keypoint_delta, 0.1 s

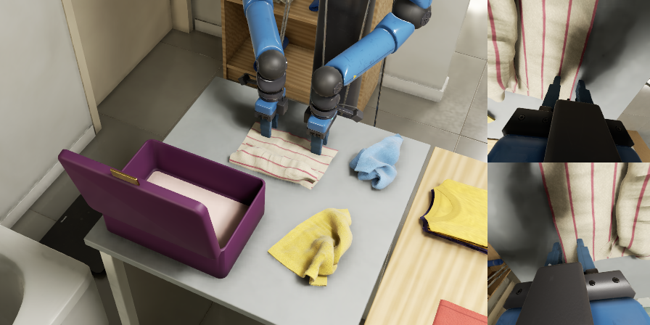R 67 1212 1237, 0 100 0, -45 0 -89, 32. L 201 1212 1171, 0 100 0, 45 0 89, 32. Base. Camera 1225, 0 74 67, 100 0 0

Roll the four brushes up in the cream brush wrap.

R500501500497500494503500506 L500500500498501494504501506 B500500500
